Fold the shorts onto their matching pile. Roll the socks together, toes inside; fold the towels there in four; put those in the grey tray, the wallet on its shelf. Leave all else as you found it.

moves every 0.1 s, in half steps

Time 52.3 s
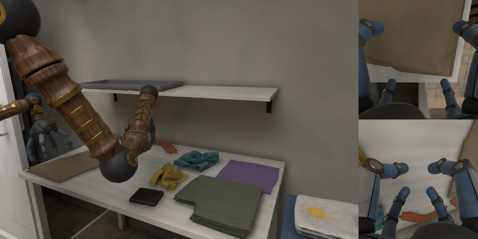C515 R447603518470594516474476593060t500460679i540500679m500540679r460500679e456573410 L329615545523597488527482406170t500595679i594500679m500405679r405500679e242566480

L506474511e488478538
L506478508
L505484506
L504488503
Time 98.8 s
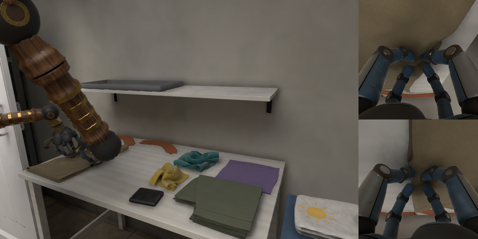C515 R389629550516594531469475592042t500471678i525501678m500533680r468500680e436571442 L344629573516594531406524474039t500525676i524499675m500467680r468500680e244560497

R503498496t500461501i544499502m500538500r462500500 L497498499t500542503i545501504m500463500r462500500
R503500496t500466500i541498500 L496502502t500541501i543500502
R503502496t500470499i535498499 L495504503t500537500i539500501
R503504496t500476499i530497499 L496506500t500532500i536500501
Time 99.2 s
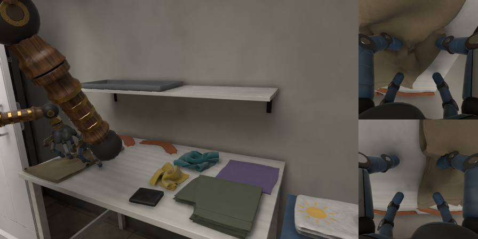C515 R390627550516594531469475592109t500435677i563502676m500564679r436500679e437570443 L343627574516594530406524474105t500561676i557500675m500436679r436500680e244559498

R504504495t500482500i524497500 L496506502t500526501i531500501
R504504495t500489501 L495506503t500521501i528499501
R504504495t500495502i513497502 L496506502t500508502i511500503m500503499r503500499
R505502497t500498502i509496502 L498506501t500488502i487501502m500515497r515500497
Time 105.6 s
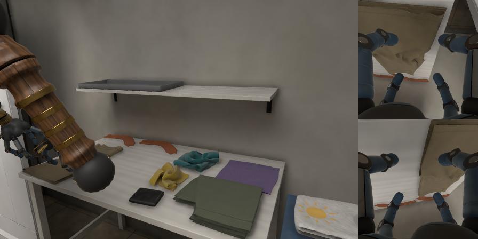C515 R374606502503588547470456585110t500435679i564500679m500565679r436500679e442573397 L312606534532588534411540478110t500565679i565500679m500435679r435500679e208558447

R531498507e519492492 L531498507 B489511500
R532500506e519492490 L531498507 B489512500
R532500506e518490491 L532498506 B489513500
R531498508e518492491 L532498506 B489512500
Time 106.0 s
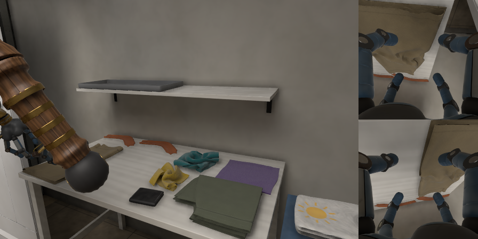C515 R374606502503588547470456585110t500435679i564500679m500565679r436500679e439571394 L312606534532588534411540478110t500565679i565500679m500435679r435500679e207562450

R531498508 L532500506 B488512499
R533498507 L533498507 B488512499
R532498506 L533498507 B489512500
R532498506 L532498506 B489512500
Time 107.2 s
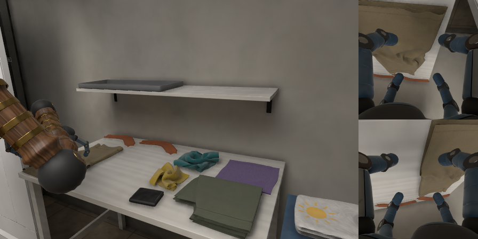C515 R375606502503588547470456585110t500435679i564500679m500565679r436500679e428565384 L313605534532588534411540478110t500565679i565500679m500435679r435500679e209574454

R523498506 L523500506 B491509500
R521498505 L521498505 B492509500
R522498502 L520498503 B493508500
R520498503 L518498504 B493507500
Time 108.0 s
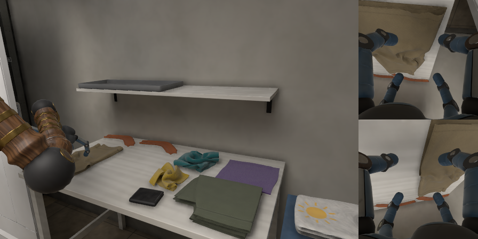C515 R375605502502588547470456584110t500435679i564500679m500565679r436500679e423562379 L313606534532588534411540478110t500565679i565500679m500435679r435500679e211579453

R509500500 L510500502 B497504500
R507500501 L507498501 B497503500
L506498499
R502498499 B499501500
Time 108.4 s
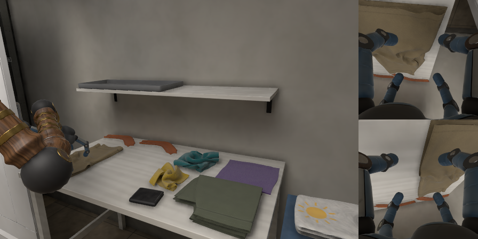C515 R374606502502588547470456584110t500435679i564500679m500565679r436500679e422561379 L313606534532588534411540478110t500565679i565500679m500435679r435500679e212579452

hold
hold
hold
R493498495502500499500 L496500493502500499500
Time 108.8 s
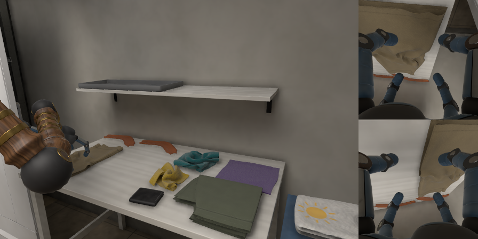C515 R375606502502588547470456584110t500435679i564500679m500565679r436500679e422561379 L313606534532588535411540478110t500565679i565500679m500435679r435500679e211579452

R485500488504500498500 L493500486504500498500
R477502483504500495500 L491500478505502497500
R474502480505498493500 L486502473506502499500
R469504480506498494500 L485504472506502499500
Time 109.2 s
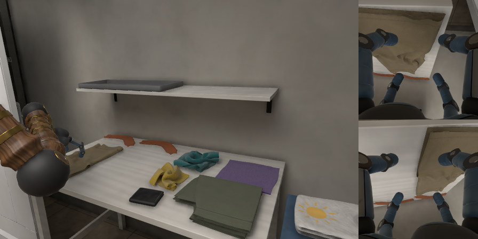C515 R370606499505586550467454582110t500435679i564500679m500565679r436500679e421562377 L311606530533586538411542481110t500565679i565500679m500435679r435500679e204577451

R469506480506500494500 L487506471507502496500
R471508479506500494500 L487508471507502496500
R471510479506498494500 L487510471505502497500
R471510479505498493500 L486510473507502496500
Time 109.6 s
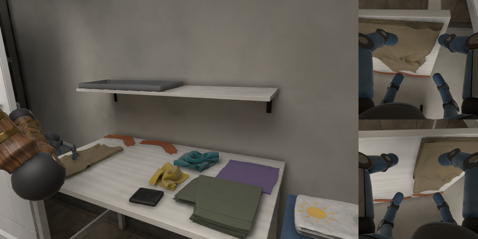C515 R363608495508583554465451580110t500435679i564500679m500565679r436500679e420563374 L308608524536583542412545484110t500565679i565500679m500435679r435500679e193572449

R470510482505500493500 L489512474508502498500e458478493
R471512484508500494500 L487514475508502498500
R471516484508498494500 L487514475507502496500
R472516485508498494500 L490516476509502495500
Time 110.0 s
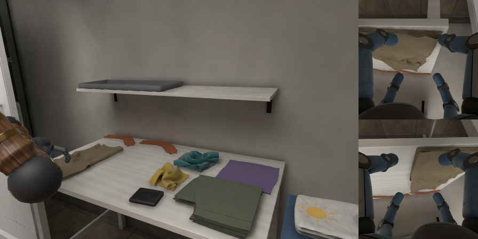C515 R357611491512580559461449577110t500435679i564500679m500565679r436500679e418564373 L305611519538580547413548488110t500565679i565500679m500435679r435500679e184567446

R471518488507498492500 L491518478510502497500
R471520488507500492500 L490520481510502497500
R473522492509500491500 L492522484510502497500
R475524495509498491500 L493524486510502497500
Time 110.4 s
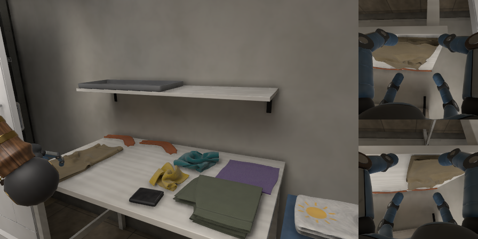C515 R351616490517575564457447573110t500435679i564500679m500565679r436500679e415566373 L304616515540575552414551493110t500565679i565500679m500435679r435500679e179564442

R478526496510498493500 L493524488510502497500
R480528497508500494500 L494526489510502497500
R481528499505500493500 L497528490509502495500
R482528500505500493500e491508518 L498530492509502495500e492496489
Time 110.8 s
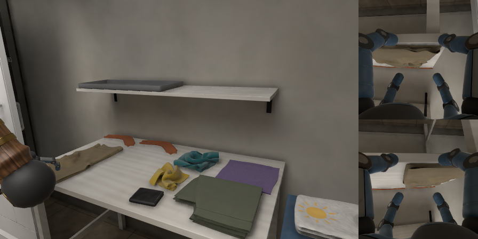C515 R348621490520571568454446571110t500435679i564500679m500565679r436500679e412568375 L303621514542571557415553498110t500565679i565500679m500435679r435500679e176562437

R482530500506500494500e502500530 L496530493508502498500
R485530501508498494500 L497530495508502498500
R488530502507498492500 L497532495508502498500
R488532499507500492500e492506523 L497532495510500497500
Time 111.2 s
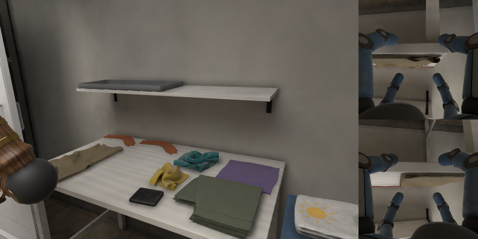C515 R344628491524566571451445567110t500435679i564500679m500565679r436500679e411569380 L303628513544566560416554502110t500565679i565500679m500435679r435500679e176562434

R490530498507500492500e498500535 L497530495512500496500
R497524508506500494500e499500528 L503524505507502496500
R507518517503500496500 L509516518504502498500
R512512523 L515510524
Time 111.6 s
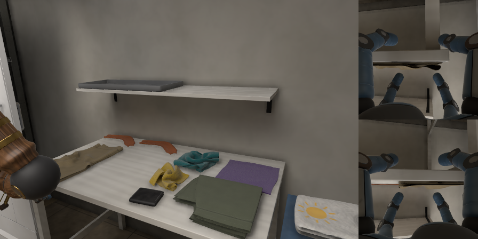C515 R344634494527562574448445565110t500435679i564500679m500565679r436500679e410569385 L304634515546562564417556506110t500565679i565500679m500435679r435500679e178564431

R514506527 L516504526
R517502527 L514504527
R516502526 L515502528
R516504526 L517504527
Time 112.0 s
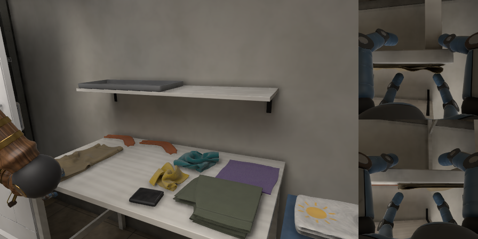C515 R348635500527562574448445565110t500435679i564500679m500565679r436500679e410569387 L307635522546562564417556506110t500565679i565500679m500435679r435500679e182567435

R513506525 L514508527
R510512519 L511512521
R509516513 L507514514
R506514506 L506512506
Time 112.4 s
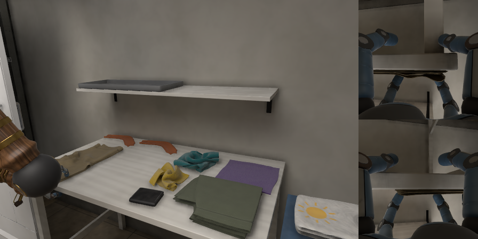C515 R350638505527562574448445565110t500435679i564500679m500565679r436500679e409570388 L310638527546562564417556506110t500565679i565500679m500435679r435500679e186569437

R503510501 L501510502
hold
R499500498 L499500498
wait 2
R499502498 L499502498
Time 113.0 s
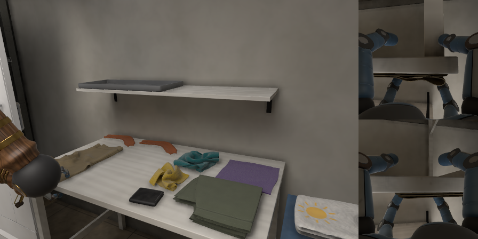C515 R350639505527562574448445565110t500435679i564500679m500565679r436500679e409570389 L310640527546562564417556506110t500565679i565500679m500435679r435500679e187570437

R499504498 L501504497m501500500
R498504496 L500502496
R498502492 L496502493m501501500e496498502
R497502490m502499500 L495502491r501501500e494496501
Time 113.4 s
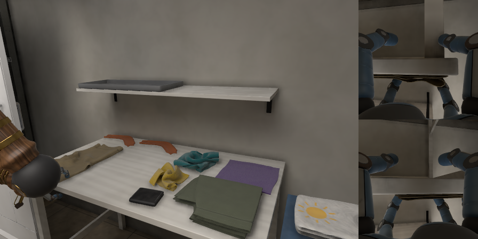C515 R350640504527562574448444565111t500435679i564500679m498566679r435500679e409570388 L310640526546561564417556506111t500565679i565500679m499434679r434499679e187570437

R494500489 L494500489m502502500e495498498
R494500489500500500500 L494500489e495498496
R496500488m503498499 L496500488r502502500e495498496
R496500488m503497499 L496500488e496498497
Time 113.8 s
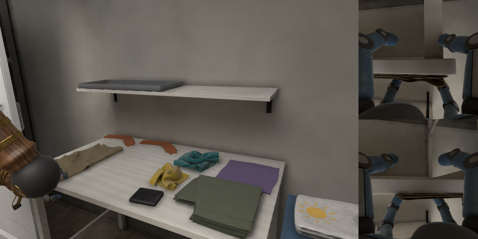C515 R349640503527561574448444565111t500435679i564500679m499566679r435501679e409570388 L309640525546561564417556506111t500565679i565500679m499434679r434499679e186569436

R496500488 L496500488m503503500e496498497
R494500489m503497500 L494500489e496496497
R494500489r502498500 L494502489e495496496
R497500490 L496502488r502501500e496498497
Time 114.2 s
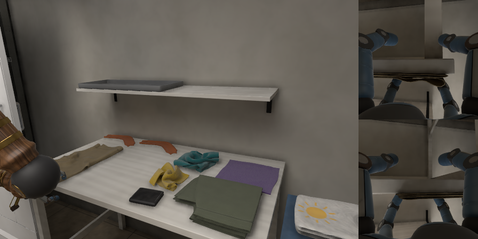C515 R348640500527561574448444565111t500435679i564500679m499566679r434501679e409570387 L308640523546561564417556506111t500565679i565500679m500435679r435500679e185568435

R497500490m504496500 L496502488
R496500493 L496502493
R497500495 L497502495m503503500
Rm503496500r502499500
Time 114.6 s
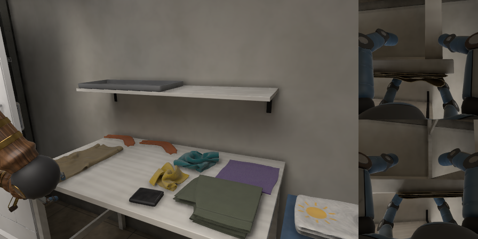C515 R347640499527561574448444565110t500435679i564500679m500566679r435500679e409570387 L307640521546561564417556506111t500565679i565500679m500434679r435500679e184568434

hold
Rm503496500 Lm503504500r503502500
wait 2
R497502495m503495500r502499500 L497502495
R496502493 L496502493
R497500490 L495502491m503504499
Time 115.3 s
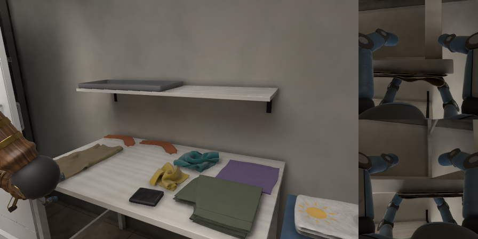C515 R347640499527561574448444565110t500435679i564500679m500565679r435500679e409570387 L307640521546561564417556506111t500565679i565500679m500435679r435500679e184568433

R496500488 L494502489
R493502488 L493502488
R493502488m503495499 L495502487
R496502488 L495502487r503502499
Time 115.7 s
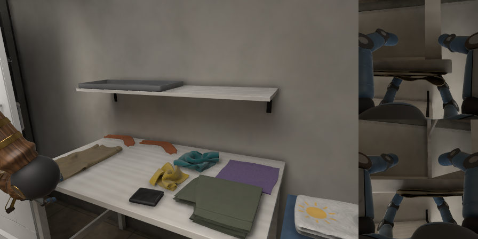C515 R346640497527561574448444565110t500435679i564500679m500565679r435500679e409570387 L306640519546561564417556506110t500565679i565500679m500435679r435500679e183567432

R496502488m504495499 L493502488m503504500
R495502487 L493502488
R493502488 L495502487
R494502489 L495502487
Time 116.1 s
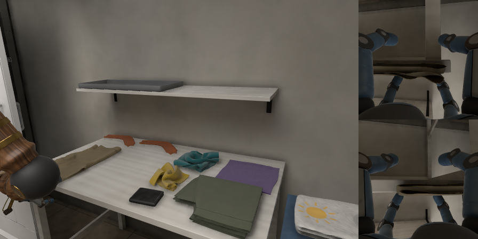C515 R345640495527561574448444565110t500435679i564500679m500565679r435500679e409570386 L305640517546561564417556506110t500565679i565500679m500435679r436500678e181566430

R493502488r502499499 L493502488r502501500
R493502488 L494502489
R494502489m504495499 L494502489r501501500
R498502492
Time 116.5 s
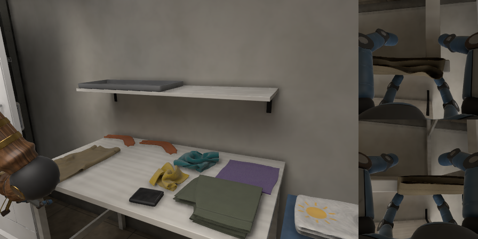C515 R344640493527561574448444565110t500435679i564500679m500565679r435500678e409570386 L304640515546561564417556506110t500565679i565500679m500435679r436500678e180565429

R499502494 L497504495
Rr502499500
L500502496
Lr501501501
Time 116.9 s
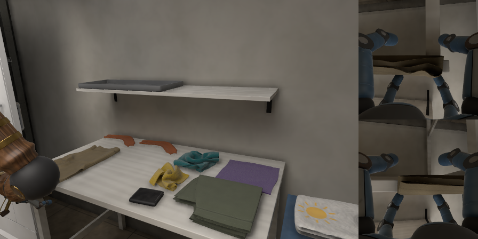C515 R344640492527561574448444565110t500435679i564500679m500565679r435500678e409570386 L303640514547561564418556506110t500565679i565500679m500435679r435500678e180565429

hold
hold
Rr502499501
hold
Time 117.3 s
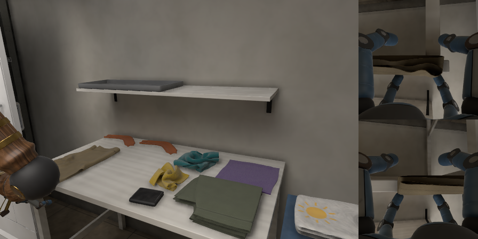C515 R344640492527561574448444565110t500435679i564500679m500565679r435500679e409570386 L303640514546561564417556506110t500565679i565500679m500435679r435500679e180565428

hold
hold
Lm503505499r502501499
R499502498t500501500m503496500r503499500 Lt500499500i499500499
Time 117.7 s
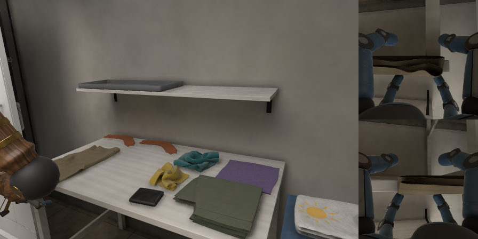C515 R344640492527561574448444565110t500435679i564500679m500565679r435500679e409570386 L303640514546561564417556506110t500565679i565500679m500435679r435500679e180565428

R502498499500498500500t500505499i495500500m501499500r506500499 L501500497501500502500t500495500i494500500m501506500r506500500
R503492501502494499500m500500501 L502494499503500501500i495500500m500501500r505500500
R503488501502492499500t500505500i495500500e522486511 L502490499t500495500i495500500m500501500r505500500
R503486501t500504500i495500500m499500500r505500500 L502486499t500495500i495500500m500499500r505500500
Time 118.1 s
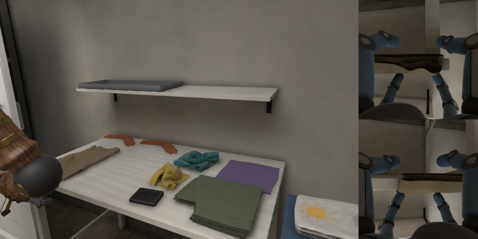C515 R344639493525560576446444563105t500440678i561500679m500565679r440500679e412568387 L303639514546561565417556507105t500560679i561500679m500436679r439500679e180565428

R503488501t500504500i495500500r504500500 L503488501t500495500i495500500r505500500
R501492502t500505500i495500500r504500500 L503492501t500495500i495500500r505500500
R501494502t500504500i495500500r504500500 Lt500495500i495500500r505500500
R500496500t500504500i495500500r504500500 L500496500t500495500i494500500r505500500
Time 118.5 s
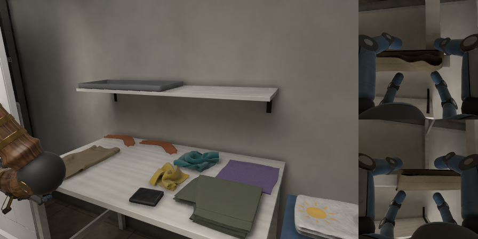C515 R344637493524560576445444562099t500446679i555500679m500565679r445500679e413567387 L304637515546561565417556507098t500553679i554500679m500436679r445500679e180565429

R500496500t500504500i495500500r504500500 L501494502t500495500i495500500r505500500
R500496500t500504500i495500500r504500500 Lt500495500i495500500r505500500
R500496500t500504500i495500500r504500500 L502496499t500495500i495500500r505500500
R500496500t500504500i495500500r504500500 L502496499t500495500i495500500r505500500
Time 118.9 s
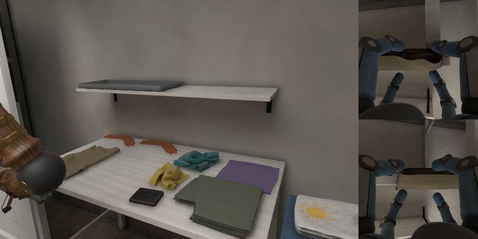C515 R344636494524560576446444562094t500451679i549500679m500565679r450500678e413567387 L304637515546561565417556507092t500547679i548500679m500436679r451500679e180565429

R501496502t500504500i495500500r504500500 L503494501t500495500i495500500r505500500
R501496502t500504500i495500500r504500500 Lt500495500i495500500r505500500
R500496500t500504500i495500500r504500500 L502496499t500495500i495500500r505500500
R500494500t500504500i495500500r504500500 L500494500t500495500i495500500r505500500
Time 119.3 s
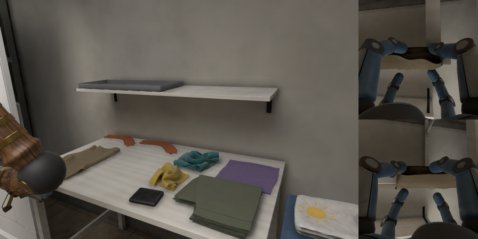C515 R345636494524560576445444562089t500456678i543500679m500565679r454500678e413567388 L304636515546561565417556507086t500541679i542500679m500436679r457500679e180565429

Rt500504500i495500500r504500500 L501494502t500495500i495500500r505500500e497498508
R501496502t500504500i495500500r504500500 Lt500495500i494500500r505500500e499498507
R501496502t500504500i495500500r504500500 L502496499t500495500i494500500r505500500
R500496500t500504500i495500500r504500500 L502494499t500495500i494500500r505500500
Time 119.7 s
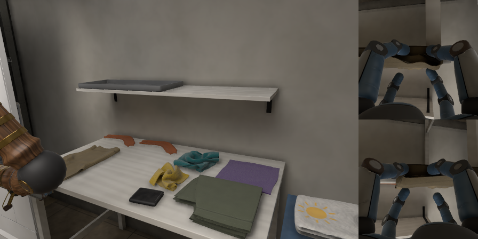C515 R345635495524560576445444562085t500460678i538500679m500565679r458500678e413567388 L305635516546561565417556507080t500535679i537500679m500436679r462500679e180565430

R500494500t500504500i495500500r504500500 Lt500495500i494500500r505500500
Rt500504500i495500500r504500500 L501496502t500495500i494500500r505500500
R503496501t500504500i495500500r504500500 L501496502t500494500i494500500r506500500
R501496502t500504500i495500500r504500500 L503496501t500494500i494500500r506500500
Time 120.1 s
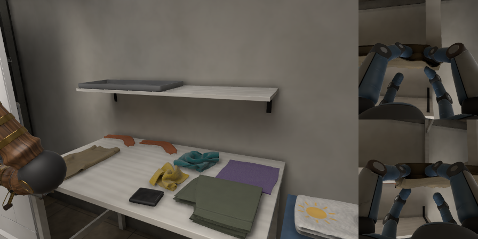C515 R345634495524560576445444562079t500466679i531500679m500565679r464500678e413567388 L305634516546561565417556507073t500528679i529500679m500436679r468500679e180565431

R500494500t500504500i495500500r504500500 L502496499t500494500i494500500r506500500
Rt500504500i495500500r504500500 L500494500t500494500i494500500r506500500
Rt500504500i495500500r504500500 Lt500494499i493500499r506500499
R499498498t500504500i494500500r504500500 L501498497t500494499i493500499r506500499
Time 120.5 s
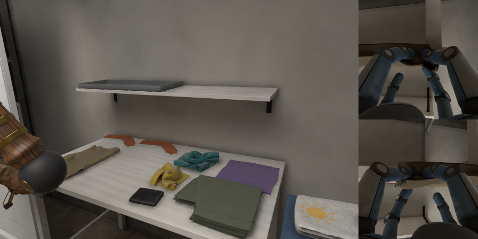C515 R345633496524560576445444562075t500470679i526500679m500565679r468500679e413567388 L305633517546561565417556507067t500522680i523500680m500436679r474500680e180565431

Rt500504500i494500500r504500500 L500498496t500494499i493500499r506500499
R498498496t500504500i494500499r504500500 L500498496t500494500i494500500r506501500
Rt500505500i494500499r505500500 Lt500495500i495500500r506501500
R497498495t500505500i494500500r505500500 L498500496t500495500i494500500r507501499
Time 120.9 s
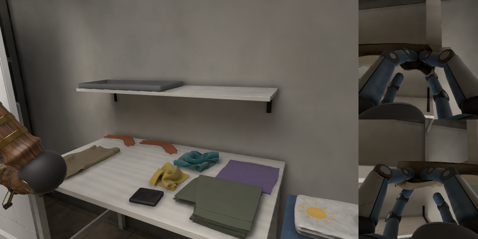C515 R345633495524560576445444562069t500476679i519500679m500565679r473500679e413567388 L305633516546561565417556507060t500515680i515500679m500436679r478499680e180565431

Rt500505500r505500500 L497500495t500494499i494500499r508501498
R500500496t500505500i495500500r505500500 Lt500494499i494500499r509501498
R500500496t500505500i494500500r505500500 L500498496t500493499i494500499r504501498
Rt500505500i494500500r506500500 Lt500493499i493500500
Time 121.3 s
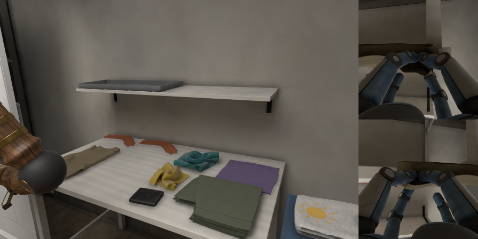C515 R345633495524560576445444562063t500482679i513500679m500565679r478500679e413567388 L305633516546561565417556507056t500511680i511499680m500436679r481498681e180565430

R498498496t500505500i494500500r506500500 L498500496t500492499i492501501
Rt500506500i492500501r507499499 L498500496t500492499i491501499
R498498496t500506500i492500501r508499499 Lt500488494i483502490m500513498r516503492
Rt500507499i492500499r509499498 L499498498t500476483i463502475m500533491r534503479
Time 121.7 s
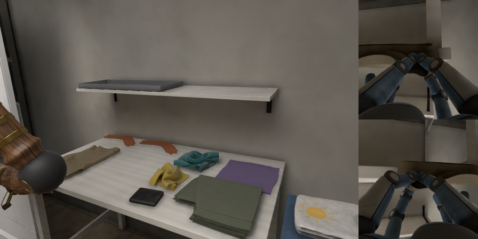C515 R344633494524560576445444562058t500487680i508501683m500565679r482501681e413567388 L305633515546561565417556507050t500508682i509496683m500438679r481497680e180565430

Rt500508498r509499498 Lt500466473i449504459m500547482r547503464
Rt500509498r505499498 Lt500464474i446506458m500539484r548505462
Rt500509499 Lt500466477i447509457m500520491r548507462
Rt500514495i485497492m500489498r516497492 Lt500465478i447509456m500512496r549508462
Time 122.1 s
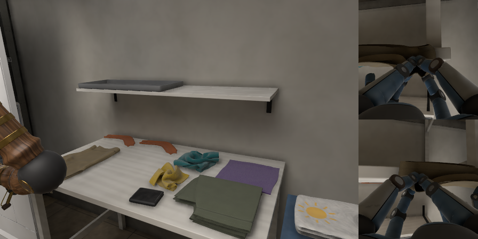C515 R344633494524560576445444562055t500490682i507504682m500565679r483503681e413567388 L304633515546561565417556507010t500502679i505491681m499472668r483491680e179564430

Rt500524484i465496478m500469493r534497479 Lt500465476m501513495r550509460
Rt500534473i449495460m500454483r548496462 Lr551510460
Rt500536471i447494455m500459483r552495458 Lt500466475m501515494r551510459
Rt500536475m500477490r552492458
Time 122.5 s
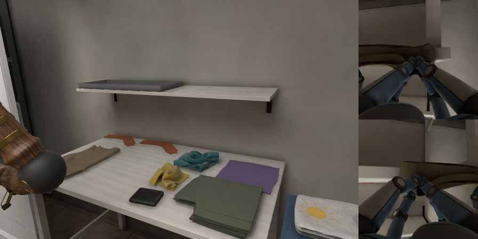C515 R344633494524560576445444562013t500497678i503510681m500530669r485509680e413567388 L304633515546561565417556507009t500500679i506490681m499472669r484490680e179564430

Rt500535477m501488496r553491458 Li446510455r551510459
Rt500535477
Rt500535475m500487494r554490457
Rm500486494r556490457
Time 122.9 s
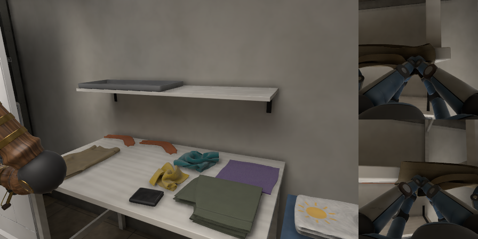C515 R344633494524560576445444562010t500499680i504511681m500529669r485511681e413567388 L304633515546561565417556507009t500500679i506490682m499472669r484490680e179564430

Rt500534475i448491456r554489461
Rt500525483i457491467m500491497r546489467
Rt500497497i489492489m500511505r511489489
Rt500468504i527492501m500532510r470489498
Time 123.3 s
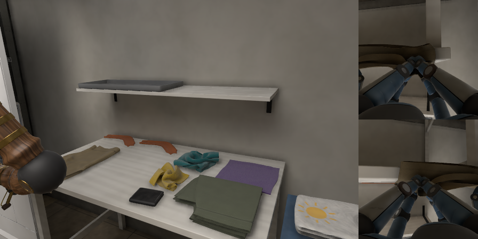C515 R344633494524560576445444562012t500498680i504511681m500530670r485510682e413567388 L304633515546561565417556507009t500500679i506490682m499472669r484490680e179564430

Rt500440501i558494500m500538509r453490498
Rt500438497i563495500m500529505r450494497
Rt500468496i543495498r465499498
Rt500488497i520496497r484500498
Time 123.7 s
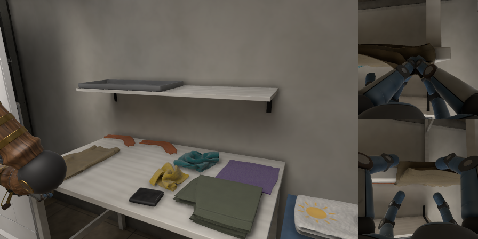C515 R344633494524560576445444562113t500434679i561502680m500567679r437500679e413567388 L304633515546561565417556507009t500500679i506490682m499472669r484490680e179564430

Ri507498499m500501500r495500500
Ri502500500
hold
R498500496
